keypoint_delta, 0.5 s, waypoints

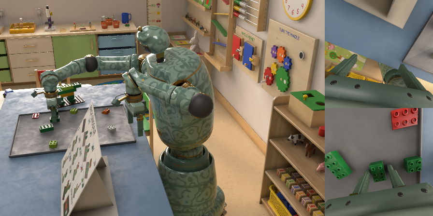R -557 869 1725, 0 100 -1, -23 1 97, 45. L -114 729 1361, 0 100 0, -39 0 92, 110. Base. Camera 893, 0 43 90, 100 0 0

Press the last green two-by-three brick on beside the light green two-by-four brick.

R500496500490501544511501456 L500500500 B500500500
